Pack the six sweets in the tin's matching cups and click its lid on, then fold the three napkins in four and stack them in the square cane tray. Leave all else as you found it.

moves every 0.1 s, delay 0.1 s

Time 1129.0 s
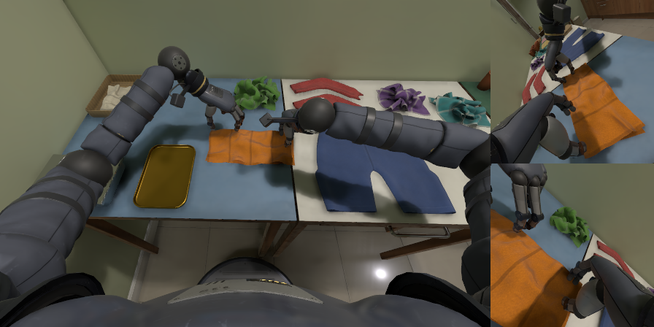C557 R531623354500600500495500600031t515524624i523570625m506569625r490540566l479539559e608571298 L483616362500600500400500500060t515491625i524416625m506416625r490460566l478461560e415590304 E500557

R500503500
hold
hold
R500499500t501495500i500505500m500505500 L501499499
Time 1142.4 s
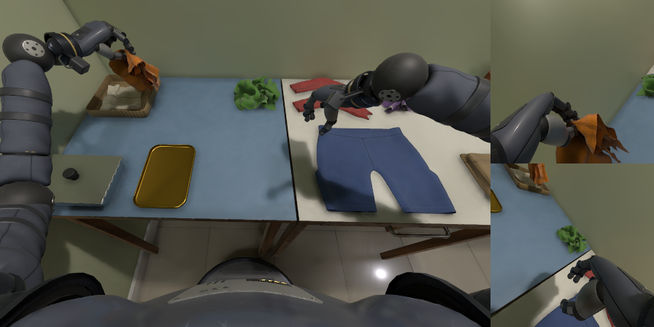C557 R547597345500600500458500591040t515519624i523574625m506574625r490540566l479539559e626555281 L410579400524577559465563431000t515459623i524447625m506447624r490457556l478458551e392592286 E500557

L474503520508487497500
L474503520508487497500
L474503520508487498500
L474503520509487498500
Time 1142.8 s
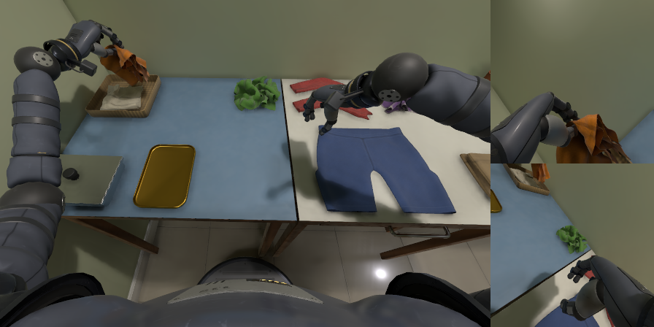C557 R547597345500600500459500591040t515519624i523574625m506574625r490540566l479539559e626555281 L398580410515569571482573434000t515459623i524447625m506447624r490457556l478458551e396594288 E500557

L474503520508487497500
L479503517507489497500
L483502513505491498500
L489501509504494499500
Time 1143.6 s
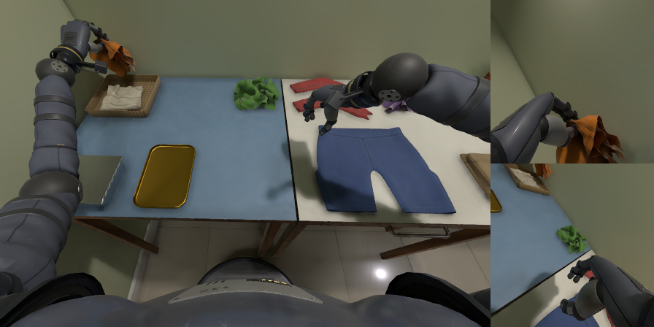C557 R547597345500600500458500591040t515519624i523574625m506574625r490540566l479539559e626555281 L385581421500557582500582443000t515459623i524447625m506447624r490457556l478458551e401594293 E500557

hold
hold
hold
Le493496497
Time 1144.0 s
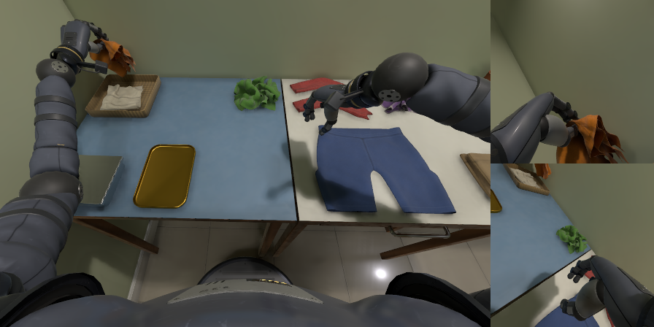C557 R547597345500600500458500591040t515519624i523574625m506574625r490540566l479539559e626555281 L385581421500557582500582443000t515459623i524447625m506447624r490457556l478458551e401594293 E500557

Le484491494
L499499500e481488493
Le482487494
Le483486494
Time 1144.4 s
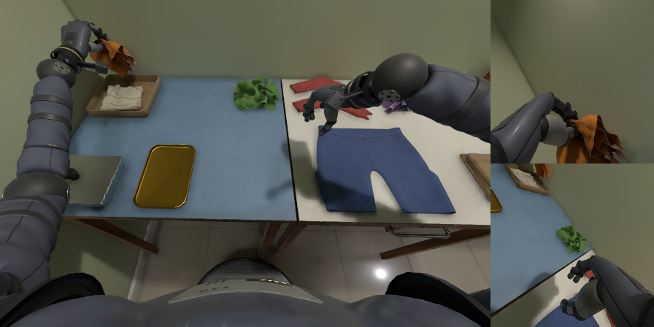C557 R547597345500600500458500591040t515519624i523574625m506574625r490540566l479539559e626555281 L385581421500557582500582443000t515459623i524447625m506447624r490457556l478458551e394589291 E500557

Le484486495
Le486486496
Le488487497
hold
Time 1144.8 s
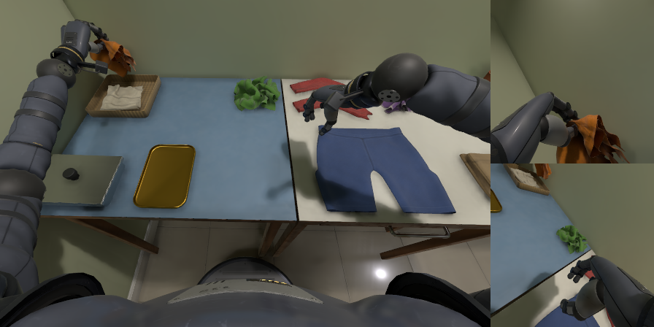C557 R547597345500600500458500591040t515519624i523574625m506574625r490540566l479539559e626555281 L385581421500557582500582443000t515459623i524447625m506447624r490457556l478458551e387583289 E500557

hold
L501500500
hold
hold
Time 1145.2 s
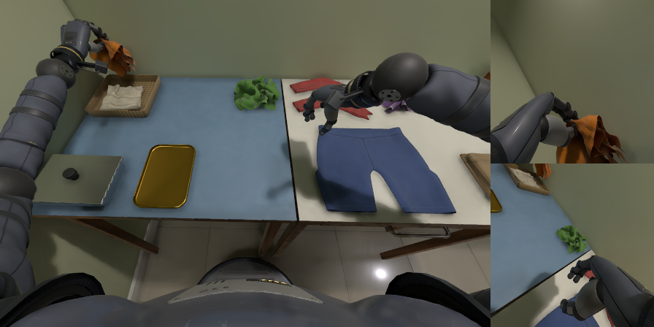C557 R547597345500600500459500591040t515519624i523574625m506574625r490540566l479539559e626555281 L385581421500557582500582443000t515459623i524447625m506447624r490457556l478458551e387583289 E500557

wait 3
L499500500
L496501500
L493503501499499500500
L490504502499498500500
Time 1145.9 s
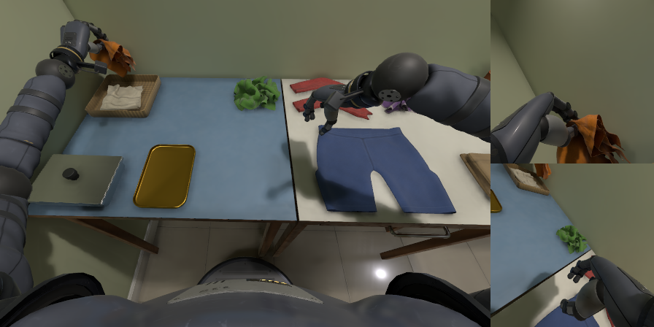C557 R547597345500600500458500591040t515519624i523574625m506574625r490540566l479539559e626555281 L383582421500558582500582442000t515459623i524447625m506447624r490457556l478458551e386581289 E500557

L489505503499497500500
L487506503498497500500e500494503
L488508503498497500500e500492504
L488508503498497500500e500492504
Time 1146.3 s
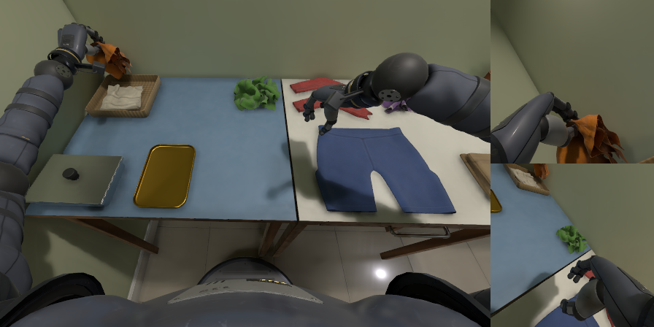C557 R547597345500600500458500591040t515519624i523574625m506574625r490540566l479539559e626555281 L378585422496560580503580440000t515459623i524447625m506447624r490457556l478458551e386578290 E500557

L493512502497498500500e500494504
L498513502496499500500e503499504
L505512501496500500500e508510503
L510511500496500500500
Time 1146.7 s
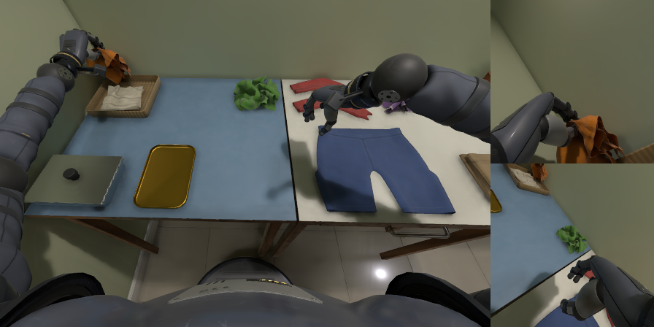C557 R547597345500600500458500591040t515519624i523574625m506574625r490540566l479539559e626555281 L378591423495565576504576436000t515459623i524447625m506447624r490457556l478458551e388579292 E500557

L512509499497500500500
L513507497498500499500
L513506496497500499500
L512506495497500500500
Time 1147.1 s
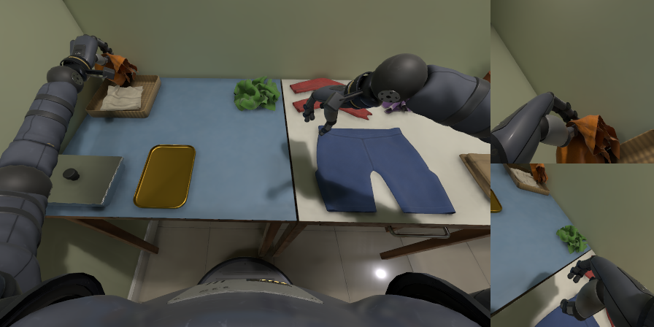C557 R547597345500600500459500591040t515519624i523574625m506574625r490540566l479539559e626556281 L382594422496568574505574433000t515459623i524447625m506447624r490457556l478458551e392587291 E500557

L510506492496500500500
L506507488495500500500
L503507487496500500500
L501507487496500500500
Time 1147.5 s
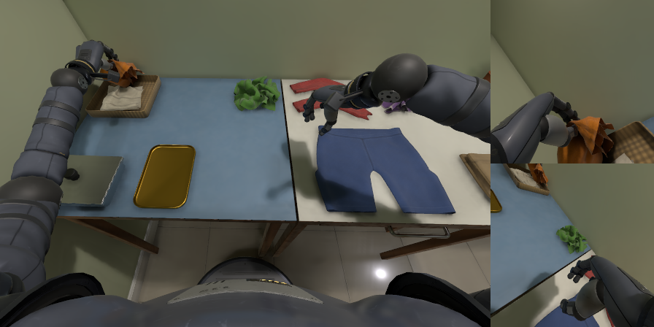C557 R547597345500600500458500591040t515519624i523574625m506574625r490540566l479539559e626556281 L385597417495572569504569428000t515459623i524447625m506447624r490457556l478458551e393592288 E500557

L501508487494500499500
L500508487493500499500
L499507487492500500500
L499508488492500500500
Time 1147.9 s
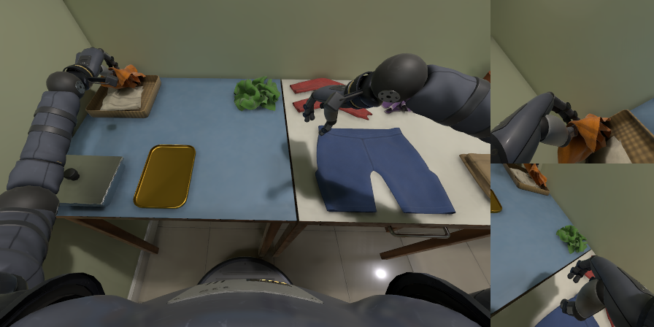C557 R547597345500600500458500591040t515519624i523574625m506574625r490540566l479539559e626556281 L385601411496579561505562421000t515459623i524447625m506447624r490457556l478458551e391594284 E500557

L499506490494500499500
L499505492495500499500
L499504494496500500500
L500502496
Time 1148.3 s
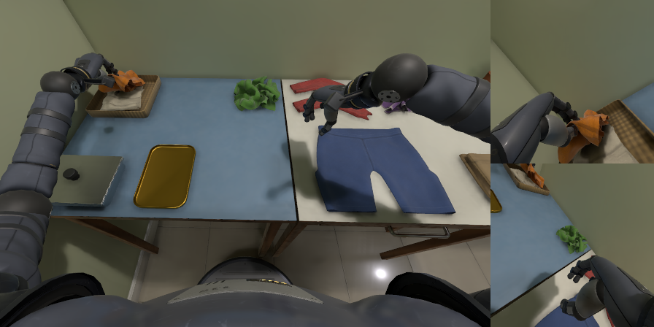C557 R547597345500600500458500591040t515519624i523574625m506574625r490540566l479539559e626556281 L385604407496583555506555417000t515459623i524447625m506447624r490457556l478458551e389593282 E500557

L501501498499500500500
L500500500
hold
hold
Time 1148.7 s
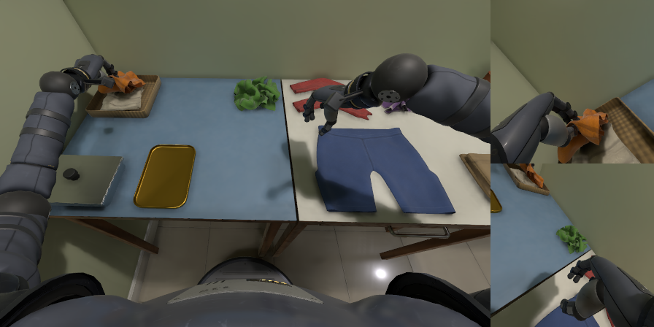C557 R547597345500600500458500591040t515519624i523574625m506574625r490540566l479539559e626556281 L385604407496584554506554416000t515459623i524447625m506447624r490457556l478458551e389593282 E500557

L500502498498500500500
L500504496496500500500
L500507493494500499500
L500509492492500499500
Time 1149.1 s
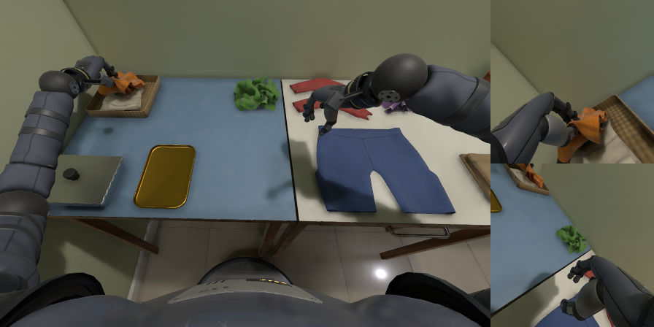C557 R547597345500600500458500591040t515519624i523574625m506574625r490540566l479539559e626556281 L385606405497587549506550413000t515459623i524447625m506447624r490457556l478458551e389593282 E500557

L499510492491500500500
L499510492491500500500
L500511492490500499500
L500512494490500499500
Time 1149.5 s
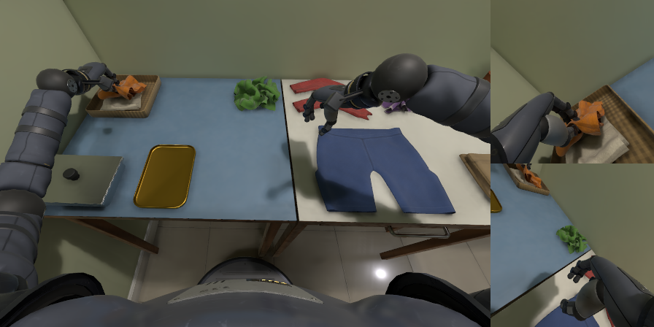C557 R547597345500600500458500591040t515519624i523574625m506574625r490540566l479539559e626556281 L385611401497593536506537407000t515459623i524447625m506447624r490457556l478458551e388591282 E500557

L500512495490501499500
L500512496490501499500
L500510497491500500500
L500508497493500500500
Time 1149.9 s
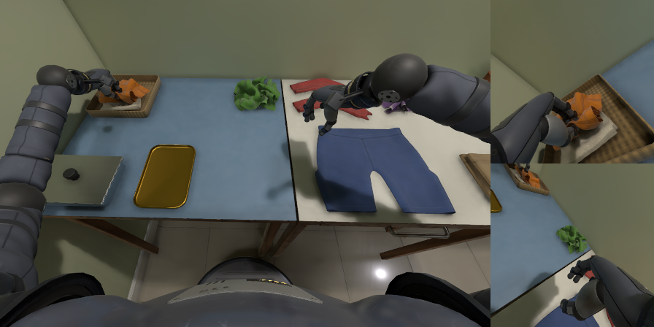C557 R547597345500600500459500591040t515519624i523574625m506574625r490540566l479539559e626556281 L385617398499597522506523403000t515459623i524447625m506447624r490457556l478458551e389589286 E500557

L500505498495500500500
L500503499497500500500
hold
L500501500
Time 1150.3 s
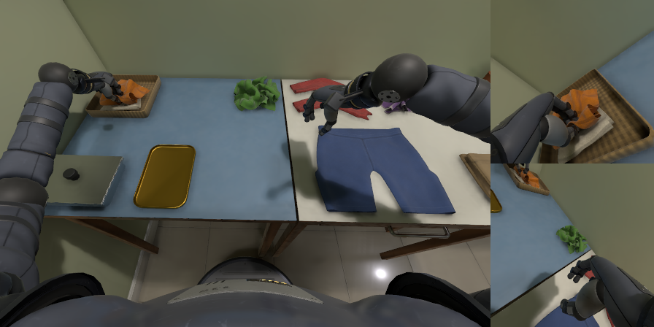C557 R547597345500600500458500591040t515519624i523574625m506574625r490540566l479539559e626556281 L385619398499598518506518402000t515459623i524447625m506447624r490457556l478458551e389588287 E500557

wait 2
Lt501490497
Lt501497498i499500499m500500499r500501502l500501501
L500499500t500510501i500489501m501489501r500501504l501501503
Lt500519501i500485500m501482500r500503507l501503506
Lt500520502i500483501m500482501r500502508l501502507
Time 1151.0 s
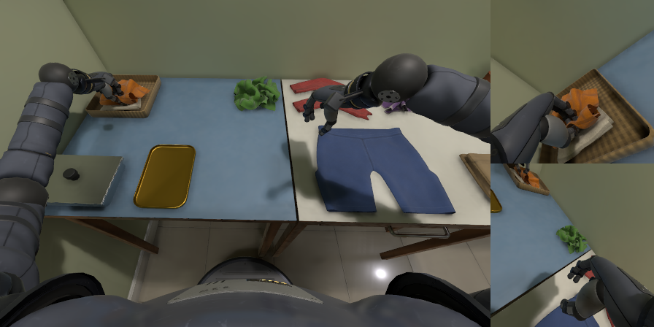C557 R547597345500600500458500591040t515519624i523574625m506574625r490540566l479539559e626556281 L385618398499598518506518402013t515466624i524438625m506438625r490459560l479460554e389588287 E500557

Lt500512501m500490500r500501505
Li500495500r500500502
Lr500500501l500500501
Lr500500501
hold
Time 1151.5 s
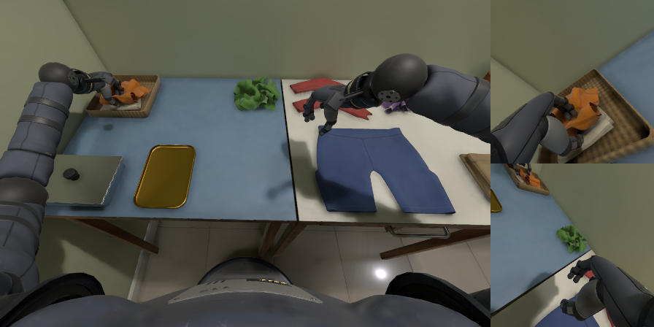C557 R547597345500600500458500591040t515519624i523574625m506574625r490540566l479539559e626556281 L385618398499598518506518402036t515479625i524428625m506428625r490460566l479461559e389588287 E500557

hold
hold
L500499500
hold
L500499499
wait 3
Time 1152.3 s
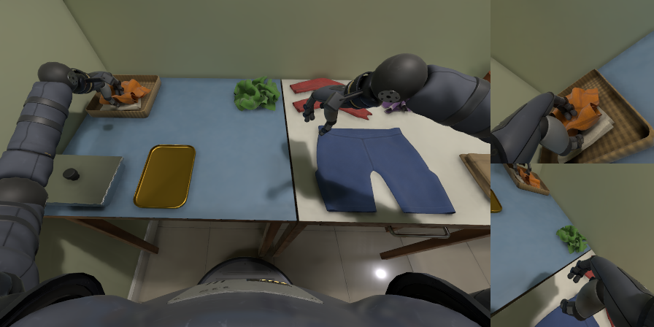C557 R547597345500600500458500591040t515519624i523574625m506574625r490540566l479539559e626556281 L385618397499598518506518402036t515479625i524428625m506428625r490460566l479461559e389588287 E500557

L500495500
L500489499
L500482499
L499477499501500500500
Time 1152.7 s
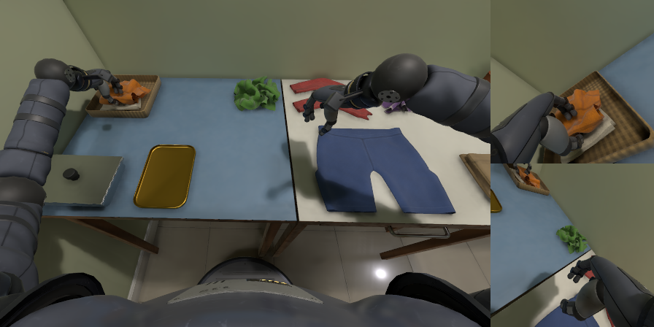C557 R547597345500600500458500591040t515519624i523574625m506574625r490540566l479539559e626556281 L385614397499598518506518402036t515479625i524428625m506428625r490460566l479461559e388587287 E500557

L496477502502499500500
L493480506503499500500
L490483511504500500500
L488486514505500500500
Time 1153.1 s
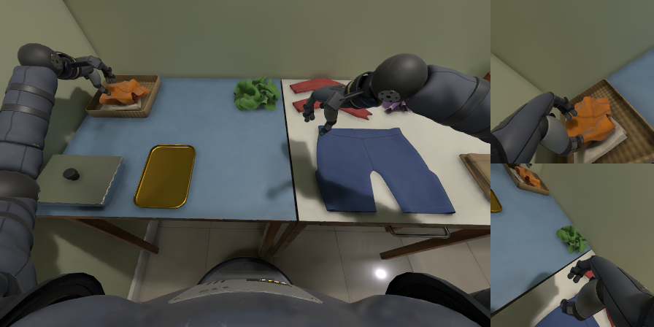C557 R547597345500600500458500591040t515519624i523574625m506574625r490540566l479539559e626556281 L382605400499598522507522403036t515479625i524428625m506428625r490460566l479461559e388584289 E500557

L488487515505499500500
L488487514505499501500
L489489512504499501500
L492492509503500500500
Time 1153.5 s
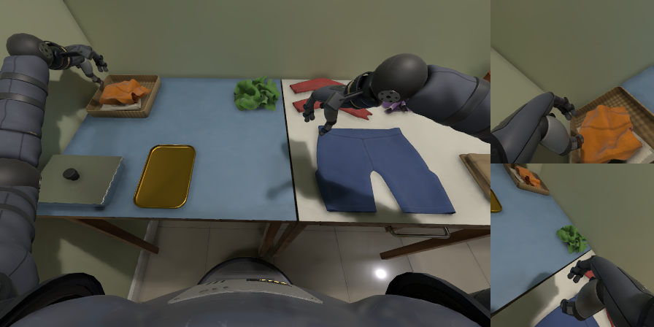C557 R547597345500600500459500591040t515519624i523574625m506574625r490540566l479539559e626556281 L376599406498596529508529405036t515479625i524428625m506428625r490460566l479461559e390580294 E500557

L495494506502500500500
L496497504
L498498502
hold
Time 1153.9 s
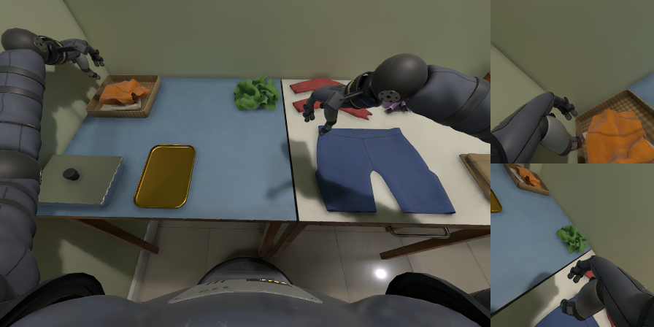C557 R547597345500600500458500591040t515519624i523574625m506574625r490540566l479539559e626556281 L375597409498595530508530405036t515479625i524428625m506428625r490460566l479461559e391578295 E500557

hold
L503500499501498501500t500494500i500505500m500504500
L508501498501497501500
L514502497500495502500m500504500
L520501496500492504500t500495500i500505500m500504500
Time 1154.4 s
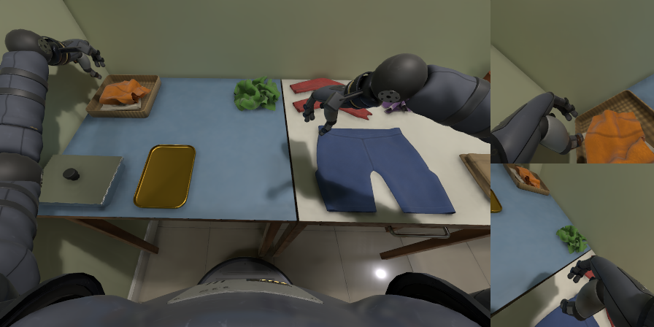C557 R547597345500600500459500591040t515519624i523574625m506574625r490540566l479539559e626556281 L377598408496595531511531406027t515474625i524432625m506431625r490460566l479461559e391581294 E500557

L527502494500489505500t500495500i500505500m500504500
L530502494501488505500i500505500m500504500
L529503494501487505500t500495500i500505500m500504500
L528505494500487506500t500495500i500505500m500504500
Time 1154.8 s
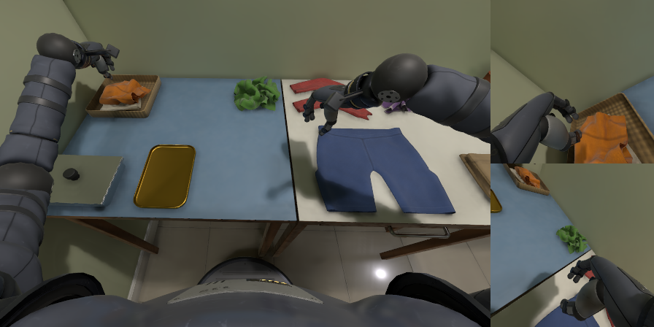C557 R547597345500600500459500591040t515519624i523574625m506574625r490540566l479539559e626556281 L388598406483594530524533409017t515469625i524437625m506436625r490460566l479461559e394587293 E500557

L526507495500487506500t500495500i500505500m500504500
L523508495500487507500t500495500i500505500m500504500
L522509495499487507500t500495500i500505500m500504500
L521509496499488507500t499495500i500505500m500504500
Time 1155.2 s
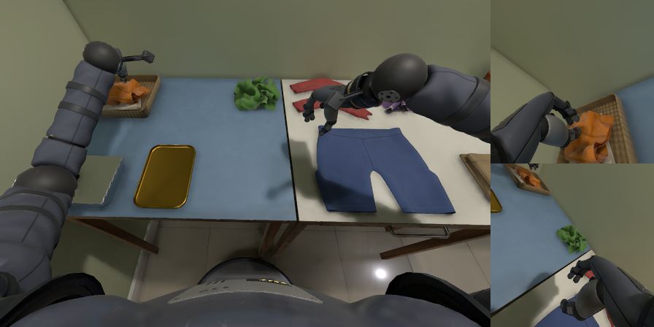C557 R547597345500600500459500591040t515519624i523574625m506574625r490540566l479539559e626556281 L399602403469591525538537415006t516463625i524443626m506441625r490460566l479461559e403592296 E500557

L517507497500490507500t499495500i500506500m500505500
L513505497500492505500m500505501e512501507
L508504498500494503500m500505500
L505502499500497502500t501498499i499502499m500501500
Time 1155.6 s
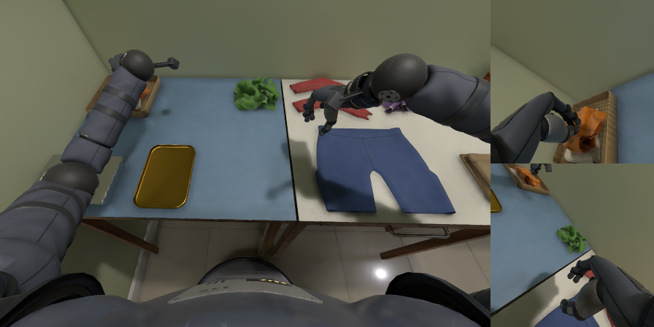C557 R547597345500600500458500591040t515519624i523574625m506574625r490540566l479539559e626555281 L405604401458588520547540421000t515458625i524449626m506446626r490460566l479461559e409593299 E500557

L503501499499499501500t501493498i499503499m500502499r500500499l500500499
Li499503499m500501499r500500497l500499498
Lt501494498l501500497
Lt501496499i499503499r500500497l501499498
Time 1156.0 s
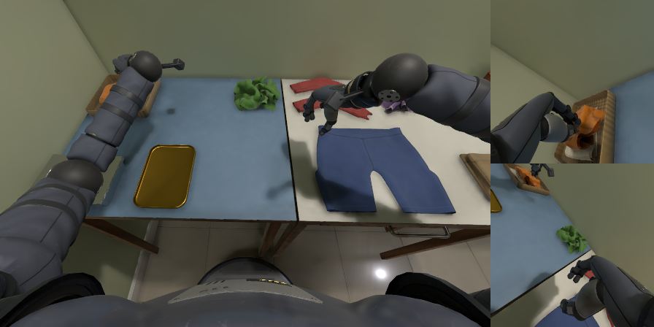C557 R547597345500600500458500591040t515519624i523574625m506574625r490540566l479539559e626555281 L406605401456588519548541422000t515457625i524449626m506447625r490460564l478461558e410593300 E500557

Lr500499498l500500498
hold
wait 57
L499500501500501500500
L499501502499503499500t501499499i500499499m500498499r500500501l501500501
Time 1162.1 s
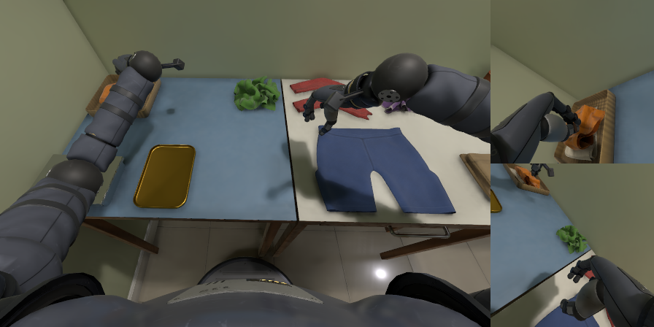C557 R547597345500600500458500591040t515519624i523574625m506574625r490540566l479539559e626555281 L406605401456588519547540422000t515457625i524449626m507447625r490459562l478461556e410593300 E500557

L497501504497505498500t500508500i501492500m500493500r500500502l501500502
L496501507495508498500t500514500i500488500m500488500l500500503
L496501509494510497500t500515500i500488500m500489500r500500502l500500502
L496501509493511496500i499491500m500493500r500500502l500500502
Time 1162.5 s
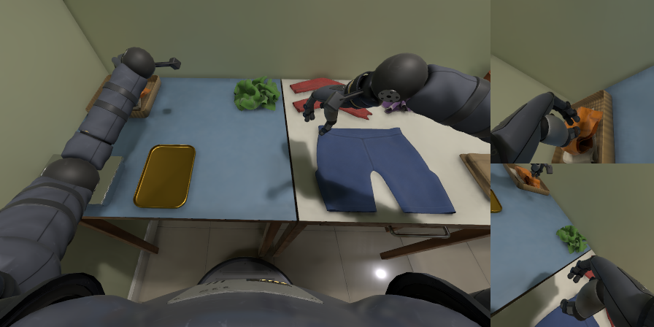C557 R547597345500600500458500591040t515519624i523574625m506574625r490540566l479539559e626555281 L405606404461591517539533414016t515468625i524439626m507436625r490459564l478461558e408590300 E500557

L496501509493512496500
L496501510494512496500
L496501510494512496500i500499500r500501501
L496502509493512497500
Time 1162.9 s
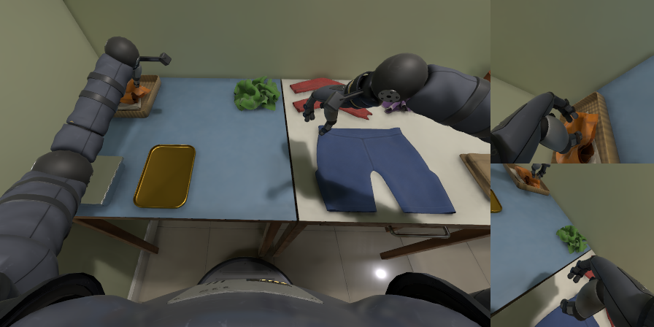C557 R547597345500600500458500591040t515519624i523574625m506574625r490540566l479539559e626555281 L404606408470594513524521405024t515473624i523434626m507434625r490459565l479461559e407586302 E500557

L496503508493512497500
L496505508493512497500
L497509508492512498500
L497512508492511500500
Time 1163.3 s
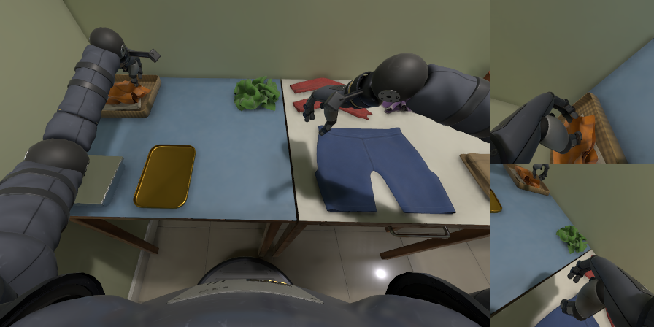C557 R547597345500600500459500591040t515519624i523574625m506574625r490540566l479539559e626555281 L402609412475597507507509401024t515473624i523434626m507434625r490460566l479461559e408580306 E500557

L498513507493510500500
L498513505494509500500
L499513502497505500500
L500513500
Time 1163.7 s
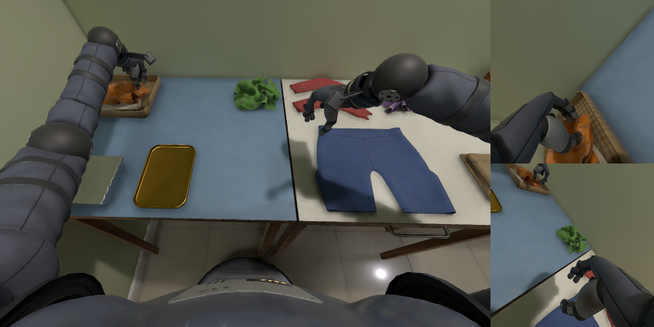C557 R547597345500600500459500591040t515519624i523574625m506574625r490540566l479539559e626555281 L401615414476597501494500400024t515473624i523434626m507434625r490460566l479461559e412576310 E500557

L500510500500500500500
L500506500
L500502500
hold
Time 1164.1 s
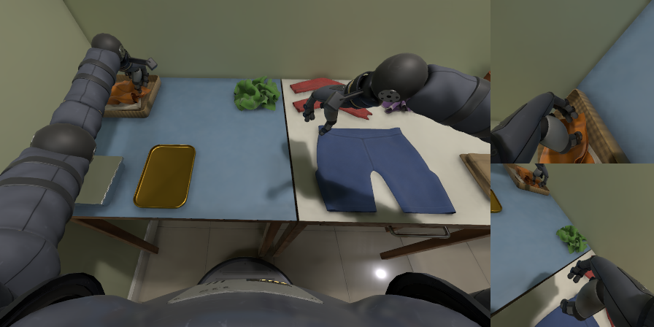C557 R547597345500600500458500591040t515519624i523574625m506574625r490540566l479539559e626555281 L401618414476597501494500400024t515473624i523434626m507434625r490460566l479461559e412576310 E500557

hold
L500502500
L500505500
L500507500
L500508500
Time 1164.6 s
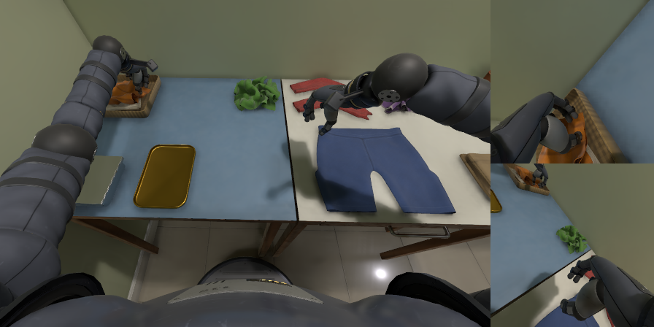C557 R547597345500600500458500591040t515519624i523574625m506574625r490540566l479539559e626555281 L401620414476597501494500400024t515473624i523434626m507434625r490460566l479461559e413577310 E500557

L500508500
L500507500
L500504500
L500503499
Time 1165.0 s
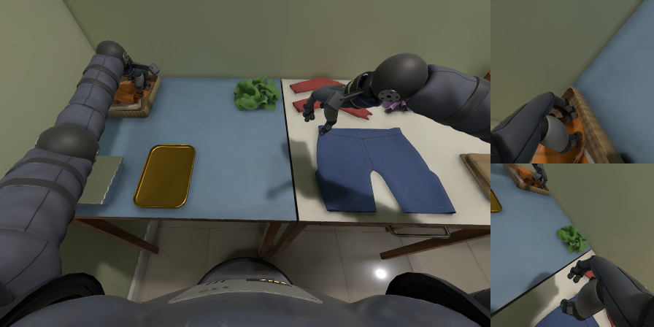C557 R547597345500600500458500591040t515519624i523574625m506574625r490540566l479539559e626555281 L401622414476597502494500400024t515473624i523434625m507434625r490460566l479461559e413578310 E500557

hold
hold
Lt500496500i501504500m500504500
Lt500495500
Lt500495500i500505500m500504500
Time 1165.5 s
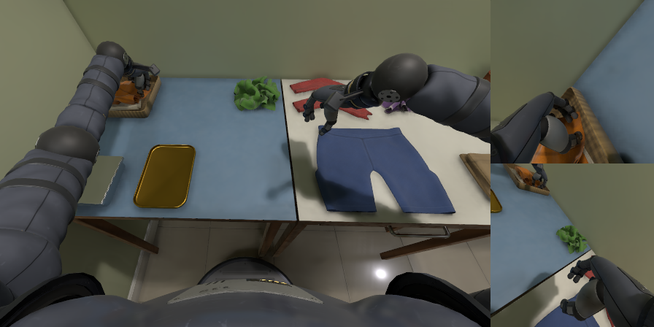C557 R547597345500600500458500591040t515519624i523574625m506574625r490540566l479539559e626555281 L401622414476597502494501400021t515471624i524436625m507436625r490460566l479461559e413578310 E500557

Lt500496500i500505500m500505500
Lt500496500i500505500
Lt500496500i500505500m500505500
Lt500496500i500505500m500505500
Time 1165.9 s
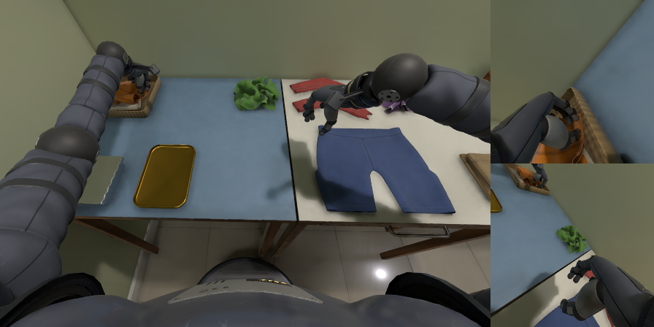C557 R547597345500600500459500591040t515519624i523574625m506574625r490540566l479539559e626556281 L401622414476597502494501400010t515466624i524442625m507441625r490460566l479461559e413578310 E500557

Lt500496500i500505500m500505500
Lt500495500i500505500m500505500
Lt500495500i500505500m500505500
Lt500495500i500505500m500505500
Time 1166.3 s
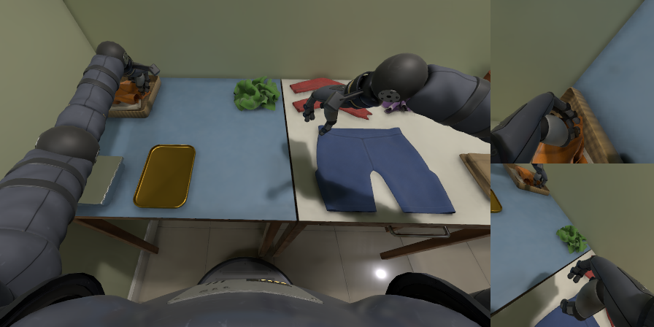C557 R547597345500600500458500591040t515519624i523574625m506574625r490540566l479539559e626555281 L401622414476597502494501400000t515461625i524448625m507447625r490460566l479461559e413578310 E500557

Lt500494500i500505499m500505500
Lt500493499m500505499
Lt501494499m499503499
Lt501487496i498506498m499507497r500500499l500500499
